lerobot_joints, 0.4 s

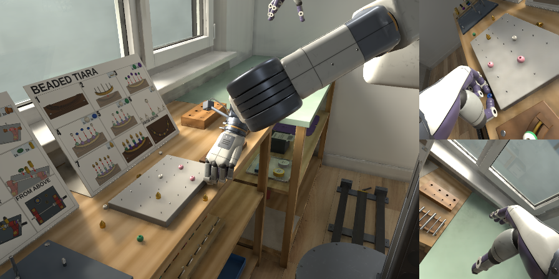R joints 118 77 -92 134 -99 84 -123, 431 -281 356, 0 0 -100, 100 0 0, 96, tips 15 -12 123, 21 106 124, 4 106 125, -13 107 122, -28 104 102. L joints 59 52 -97 113 40 -102 158, 429 315 -4, 9 -1 -100, -5 -100 0, 2, tips 17 -34 106, 18 -59 108, 6 -43 74, -10 -40 66, -21 -39 60. Torso joints 705. Base. Camera 113 969 475, 41 -80 -44, -89 -45 -1
{"right_j1.pos": 117.5, "right_j2.pos": 77.5, "right_j3.pos": -91.7, "right_j4.pos": 134.2, "right_j5.pos": -99.1, "right_j6.pos": 83.6, "right_j7.pos": -122.8, "right_grip.pos": 100, "right_thumb_x.pos": 14.9, "right_thumb_y.pos": -12.0, "right_thumb_z.pos": 123.1, "right_index_x.pos": 21.1, "right_index_y.pos": 105.7, "right_index_z.pos": 124.2, "right_middle_x.pos": 3.9, "right_middle_y.pos": 106.3, "right_middle_z.pos": 125.3, "right_ring_x.pos": -12.5, "right_ring_y.pos": 106.7, "right_ring_z.pos": 121.6, "right_little_x.pos": -28.1, "right_little_y.pos": 104.4, "right_little_z.pos": 102.2, "left_j1.pos": 59.4, "left_j2.pos": 51.9, "left_j3.pos": -97.1, "left_j4.pos": 112.5, "left_j5.pos": 39.9, "left_j6.pos": -101.8, "left_j7.pos": 157.6, "left_grip.pos": 2, "left_thumb_x.pos": 17.5, "left_thumb_y.pos": -33.6, "left_thumb_z.pos": 106.4, "left_index_x.pos": 18.3, "left_index_y.pos": -58.5, "left_index_z.pos": 108.0, "left_middle_x.pos": 5.9, "left_middle_y.pos": -43.2, "left_middle_z.pos": 74.0, "left_ring_x.pos": -9.8, "left_ring_y.pos": -40.4, "left_ring_z.pos": 66.0, "left_little_x.pos": -21.4, "left_little_y.pos": -39.4, "left_little_z.pos": 59.6, "t1.pos": 705.4, "forward.pos": 0.0, "left.pos": 0.0, "turn_left.pos": 0.0}

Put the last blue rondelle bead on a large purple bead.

{"right_j1.pos": 117.6, "right_j2.pos": 77.5, "right_j3.pos": -91.7, "right_j4.pos": 134.2, "right_j5.pos": -99.1, "right_j6.pos": 83.6, "right_j7.pos": -122.8, "right_grip.pos": 100, "right_thumb_x.pos": 14.9, "right_thumb_y.pos": -12.0, "right_thumb_z.pos": 123.1, "right_index_x.pos": 21.1, "right_index_y.pos": 105.6, "right_index_z.pos": 124.3, "right_middle_x.pos": 3.9, "right_middle_y.pos": 106.3, "right_middle_z.pos": 125.3, "right_ring_x.pos": -12.6, "right_ring_y.pos": 106.7, "right_ring_z.pos": 121.6, "right_little_x.pos": -28.1, "right_little_y.pos": 104.3, "right_little_z.pos": 102.2, "left_j1.pos": 59.3, "left_j2.pos": 51.9, "left_j3.pos": -97.1, "left_j4.pos": 112.4, "left_j5.pos": 39.9, "left_j6.pos": -101.7, "left_j7.pos": 157.7, "left_grip.pos": 0, "left_thumb_x.pos": 18.0, "left_thumb_y.pos": -36.7, "left_thumb_z.pos": 104.6, "left_index_x.pos": 18.9, "left_index_y.pos": -55.8, "left_index_z.pos": 106.1, "left_middle_x.pos": 6.0, "left_middle_y.pos": -43.3, "left_middle_z.pos": 69.2, "left_ring_x.pos": -9.8, "left_ring_y.pos": -40.4, "left_ring_z.pos": 61.3, "left_little_x.pos": -20.9, "left_little_y.pos": -39.4, "left_little_z.pos": 56.6, "t1.pos": 705.2, "forward.pos": 0.0, "left.pos": -0.1, "turn_left.pos": 0.0}
